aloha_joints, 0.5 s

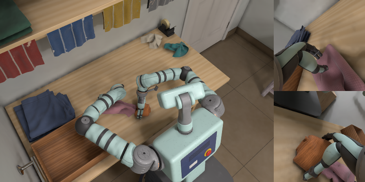R joints 83 39 -55 107 131 -100 -17, 417 -3 828, 8 -9 -99, -64 76 -12, 81, tips 13 -23 97, 18 101 97, 3 102 98. L joints 106 53 -89 104 97 -112 155, 592 154 825, 1 1 -100, -76 -65 -1, 32, tips 13 -17 105, 18 -61 105, 3 -61 105. Torso joints 123. Base. Camera -108 453 2052, 44 -35 -83, -60 -80 2
[1.854, 0.919, -1.555, 1.822, 1.697, -1.960, 2.703, 0.40, 0.013, -0.017, 0.105, 0.018, -0.061, 0.105, 0.003, -0.061, 0.105, 1.454, 0.677, -0.963, 1.874, 2.281, -1.741, -0.291, 1.00, 0.013, -0.023, 0.097, 0.018, 0.101, 0.097, 0.003, 0.102, 0.098, 0.123, 0.000, 0.000, 0.000]

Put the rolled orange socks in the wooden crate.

[1.844, 0.917, -1.559, 1.825, 1.679, -1.955, 2.709, 0.40, 0.013, -0.017, 0.104, 0.018, -0.062, 0.105, 0.003, -0.062, 0.105, 1.431, 0.670, -0.964, 1.870, 2.261, -1.731, -0.308, 1.00, 0.013, -0.023, 0.096, 0.018, 0.101, 0.097, 0.003, 0.102, 0.098, 0.124, 0.000, 0.000, 0.000]
